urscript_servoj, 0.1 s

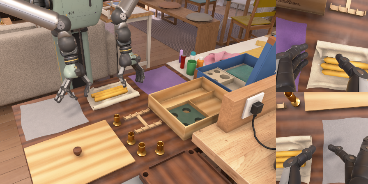R joints 112 40 -123 107 -60 -9 -112, 598 -224 883, 35 -1 -94, -4 -100 0, 30, tips 0 -25 145, 23 100 131, 0 23 146, -23 101 130. L joints 114 8 -129 95 -52 1 -92, 608 42 872, 32 0 -95, 4 -100 1, 69, tips 0 44 145, 23 -42 147, 0 -43 146, -23 -43 146. Torso joints 676. Base. Camera 1503 -515 1505, -70 46 -55, 55 83 0
servoj([1.9476, 0.6921, -2.1423, 1.8733, -1.0409, -0.1500, -1.9602]) # right
rq_move(195) # right
set_thumb([0.000, -0.025, 0.145]) # right
set_index([0.023, 0.100, 0.131]) # right
set_middle([0.000, 0.023, 0.146]) # right
set_ring([-0.023, 0.101, 0.130]) # right
servoj([1.9847, 0.1425, -2.2428, 1.6596, -0.9050, 0.0245, -1.6028]) # left
rq_move(116) # left
set_thumb([0.000, 0.044, 0.145]) # left
set_index([0.023, -0.042, 0.147]) # left
set_middle([0.000, -0.043, 0.146]) # left
set_ring([-0.023, -0.043, 0.146]) # left
set_torso([0.676])
set_base([0.000, 0.000, 0.0000])

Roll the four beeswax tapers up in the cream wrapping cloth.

servoj([1.9465, 0.6922, -2.1428, 1.8731, -1.0397, -0.1513, -1.9606]) # right
rq_move(196) # right
set_index([0.023, 0.104, 0.128]) # right
set_middle([0.000, 0.023, 0.147]) # right
set_ring([-0.023, 0.102, 0.129]) # right
servoj([1.9590, 0.1785, -2.2118, 1.6686, -0.9207, -0.0167, -1.6992]) # left
rq_move(114) # left
set_index([0.023, -0.043, 0.147]) # left
set_torso([0.677])
set_base([0.000, 0.000, -0.0004])
